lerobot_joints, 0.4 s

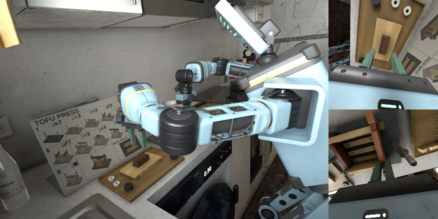R joints 130 15 -96 92 -76 88 -86, 485 -19 109, -1 0 -100, -32 -95 0, 11. L joints 120 54 -82 89 93 -102 118, 540 355 117, -1 0 -100, 99 -13 -1, 46. Torso joints 414. Base. Camera 70 908 459, 49 -82 -29, -87 -48 -11
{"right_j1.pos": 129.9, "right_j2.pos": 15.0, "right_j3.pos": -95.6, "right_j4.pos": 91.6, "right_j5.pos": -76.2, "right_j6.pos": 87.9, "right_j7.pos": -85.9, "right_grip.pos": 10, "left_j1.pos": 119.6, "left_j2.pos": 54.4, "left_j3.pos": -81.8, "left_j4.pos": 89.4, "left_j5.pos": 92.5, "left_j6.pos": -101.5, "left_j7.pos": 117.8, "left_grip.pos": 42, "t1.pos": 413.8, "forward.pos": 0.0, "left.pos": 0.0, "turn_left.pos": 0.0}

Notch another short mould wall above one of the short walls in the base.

{"right_j1.pos": 129.0, "right_j2.pos": 15.1, "right_j3.pos": -96.1, "right_j4.pos": 91.9, "right_j5.pos": -77.0, "right_j6.pos": 87.2, "right_j7.pos": -85.7, "right_grip.pos": 0, "left_j1.pos": 119.6, "left_j2.pos": 54.4, "left_j3.pos": -81.8, "left_j4.pos": 89.3, "left_j5.pos": 92.5, "left_j6.pos": -101.5, "left_j7.pos": 117.8, "left_grip.pos": 42, "t1.pos": 413.7, "forward.pos": -0.1, "left.pos": 0.0, "turn_left.pos": 0.0}
